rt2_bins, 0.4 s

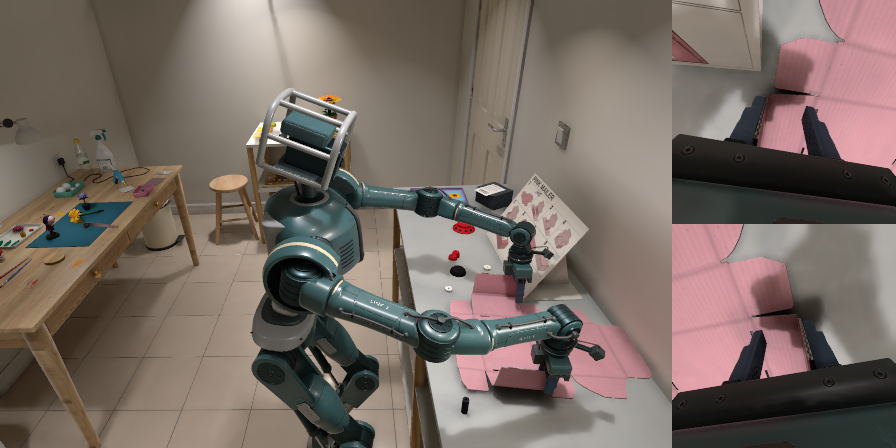R 632 -179 51, 4 11 -99, 2 -99 -11, 45. L 629 152 51, 4 -11 -99, 0 -99 11, 46. Base. Camera 277 -982 935, -16 86 -49, 99 15 -5

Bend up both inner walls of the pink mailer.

0 128 133 104 127 128 128 152 129 123 104 129 128 128 150 128 128 128
